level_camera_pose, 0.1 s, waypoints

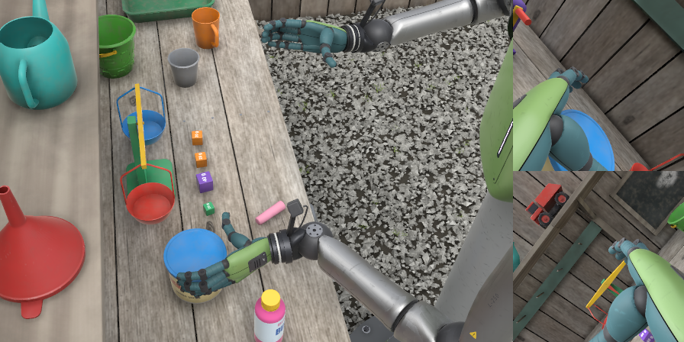R 95 814 1059, -54 -7 -84, -83 -10 55, 96, tips 15 -36 106, 21 130 107, 4 130 108, -13 131 105, -31 124 84. L -96 986 680, -88 14 45, 46 4 89, 96, tips 16 36 106, 21 -130 107, 4 -130 108, -13 -131 104, -31 -124 85. Camera 1129, 1 75 66, 100 -1 0
R524703515446493416417490555096t500500500i500500500m500500500r500500500l500500500 L476747420412514545546504589096t500500500i500500500m500500500r500500500l500500500

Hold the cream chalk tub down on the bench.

Rt498500500l500501499 L476763420412514545546503589096t499496505i500505505m500505505r500505505l501503504
